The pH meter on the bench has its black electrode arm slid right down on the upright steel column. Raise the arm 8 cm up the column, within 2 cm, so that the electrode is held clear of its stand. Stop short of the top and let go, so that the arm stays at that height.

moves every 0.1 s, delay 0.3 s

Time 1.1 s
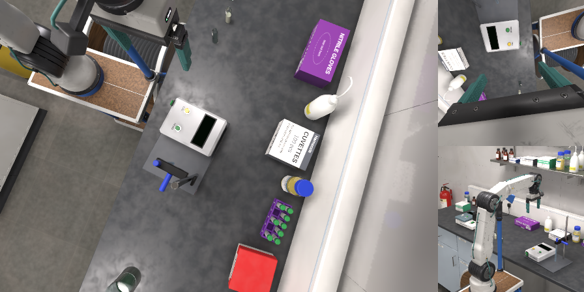C583 R475583302500600500406500534110

hold
R495502494499500498500
R486506484497501494500
R477509473496502489500
R472512465494503486500
R469514460493503485500
R470515459493503485500
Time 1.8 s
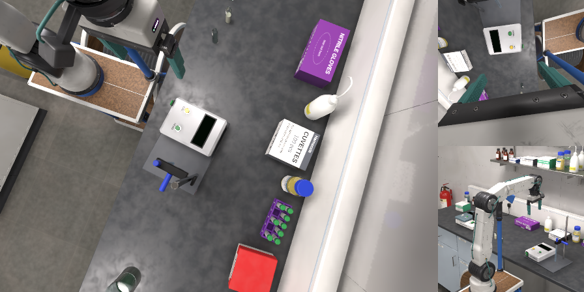C583 R471585297506600497407507535110

R472517458493503485500
R474518457493503486500
R477520455493503485500
R482522454493503485500
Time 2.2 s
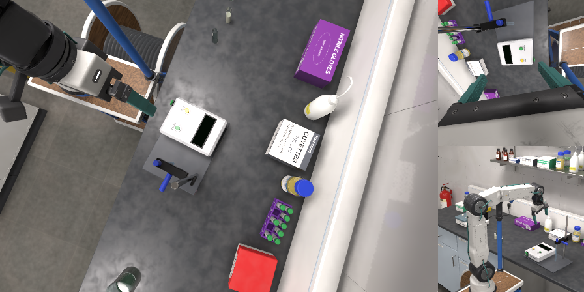C583 R458591280529595487413532538110

R487523457493503486500
R494523462494503488500
R499519469495502490500
R503515477496502493500
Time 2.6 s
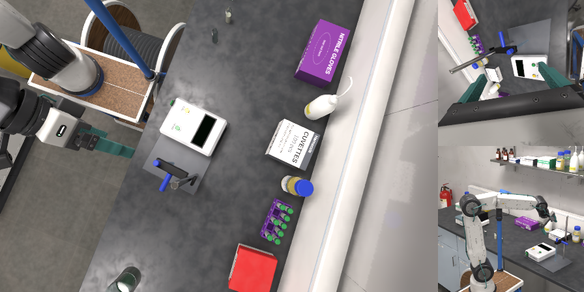C583 R448600260549584477424554537110

R503510487497501495500
R502504494
hold
hold
